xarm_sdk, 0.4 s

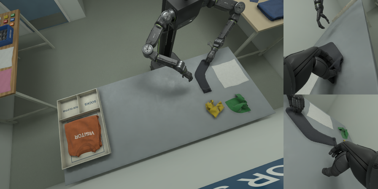R 531 -245 101, 0 0 -100, 74 67 0, 46, tips 13 11 104, 18 69 106, 3 68 105, -10 69 102, -23 71 92. L 457 89 16, 11 -23 -97, -45 86 -25, 16, tips 13 -23 104, 18 -52 105, 3 -52 105, -11 -49 102, -23 -49 91. Base. Camera 843 -826 1187, -34 12 -93, 51 86 -7
right.set_servo_cartesian([530.6, -245.1, 101.1, -180.0, -0.1, 132.0])
right.set_gripper_position(481)
right.move_thumb(12.7, 10.5, 104.4)
right.move_index(17.7, 69.0, 105.5)
right.move_middle(3.4, 68.5, 104.9)
right.move_ring(-10.3, 69.1, 102.2)
right.move_little(-23.1, 70.8, 91.5)
left.set_servo_cartesian([456.9, 89.2, 16.0, -165.3, -0.2, -152.4])
left.set_gripper_position(165)
left.move_thumb(12.6, -23.5, 103.9)
left.move_index(18.0, -51.7, 105.1)
left.move_middle(3.4, -51.7, 104.8)
left.move_ring(-10.9, -48.9, 102.3)
left.move_little(-23.4, -49.2, 91.5)
base.move(0.0, 0.0, 0.0)

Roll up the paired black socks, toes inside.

right.set_servo_cartesian([530.7, -245.5, 100.7, -180.0, -0.2, 132.0])
right.set_gripper_position(483)
right.move_thumb(12.7, 10.2, 104.4)
right.move_ring(-10.3, 69.2, 102.2)
right.move_little(-22.7, 70.8, 92.1)
left.set_servo_cartesian([458.3, 86.8, 14.1, -162.4, 0.0, -152.4])
left.set_gripper_position(56)
left.move_thumb(12.7, -27.6, 103.8)
left.move_index(18.0, -44.4, 105.2)
left.move_middle(3.4, -45.4, 104.9)
left.move_ring(-10.9, -40.0, 102.4)
left.move_little(-23.6, -41.3, 91.6)
